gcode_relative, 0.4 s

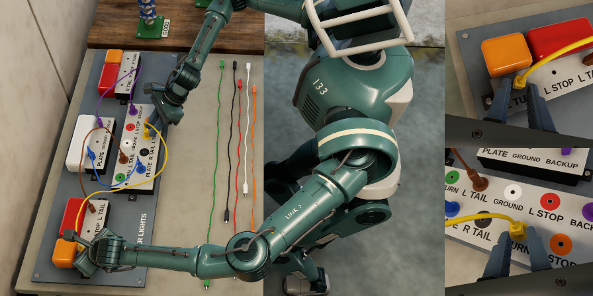R 564 -38 71, 54 31 -79, 49 -87 0, 22. L 678 355 70, 53 -30 -79, -50 -86 0, 22. Base. Camera 314 802 1214, 2 -56 -83, -100 -5 0

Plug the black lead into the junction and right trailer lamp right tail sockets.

T1 G91 G1 X-27.2 Y-21.8 Z45.5 A-5.8 B3.6 C3.4 S29.6
T2 G91 G1 X-32.4 Y3.0 Z41.9 A5.6 B3.4 C-3.2 S27.8
